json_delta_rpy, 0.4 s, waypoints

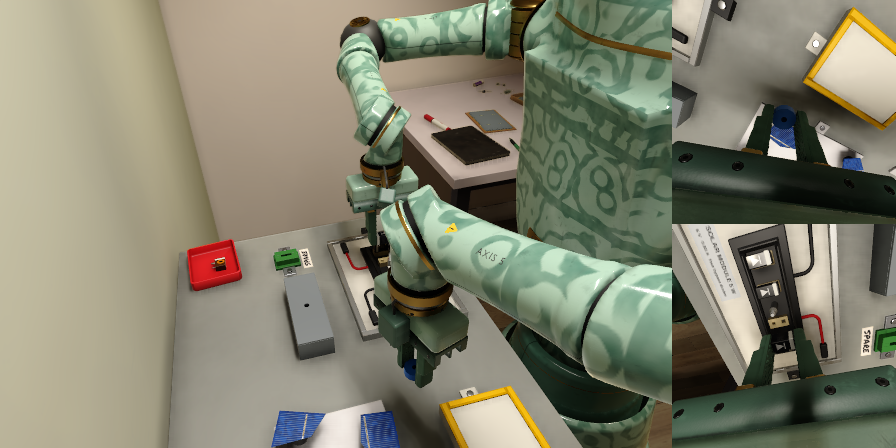R 398 -89 80, 0 -1 -100, 100 7 0, 24. L 431 203 93, 0 0 -100, -36 93 0, 25. Base. Camera 562 556 576, -11 -81 -57, -98 17 -6

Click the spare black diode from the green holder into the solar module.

{"right": {"position": {"x": -7.0, "y": 2.6, "z": -23.8}, "rotation": {"roll": 0.2, "pitch": 0.2, "yaw": 0.0}, "grip": 0.00}, "left": {"position": {"x": 0.2, "y": -0.3, "z": -0.1}, "grip": 0.15}, "base": {"forward": 0.0, "left": -0.1, "turn_left": 0.0}}
